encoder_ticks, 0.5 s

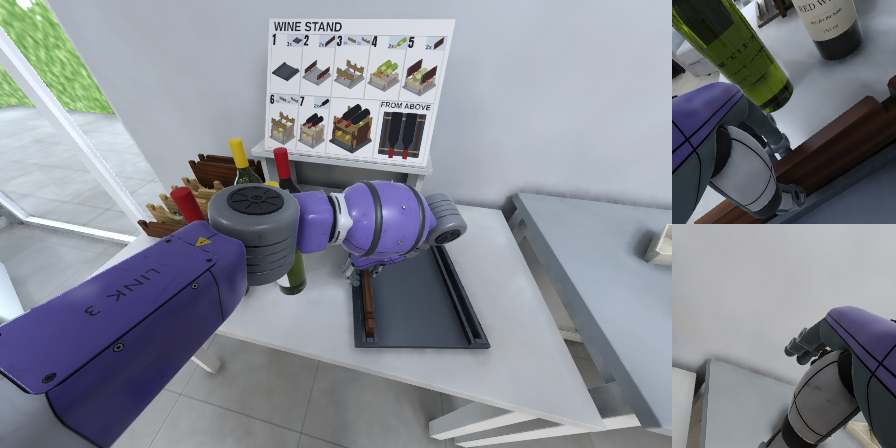R joints 118 102 -56 136 -119 90 -119, 387 -440 396, 32 -22 -92, 76 -52 39, 96, tips 15 -12 123, 21 106 124, 4 106 125, -13 107 122. L joints 105 -13 -101 61 72 -113 162, 480 -67 66, 3 0 -100, -6 -100 0, 21, tips 15 -29 125, 21 -65 126, 4 -65 126, -12 -66 122. Torso joints 425. Base. Head 0 43. Camera 171 1 512, 73 0 -68, 0 -100 0
3395,3207,1416,3598,698,3072,697,96,15,-12,123,21,106,124,4,106,125,-13,107,122,3246,1897,898,2742,2863,767,3891,21,15,-29,125,21,-65,126,4,-65,126,-12,-66,122,425,0,0,2048,2049,2538

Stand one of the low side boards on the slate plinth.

3395,3208,1415,3597,698,3070,697,96,15,-12,123,21,106,124,4,106,125,-13,107,122,3231,1832,878,2641,2858,735,3895,0,15,-38,124,21,-57,126,4,-57,125,-12,-56,121,425,0,0,2048,2049,2538
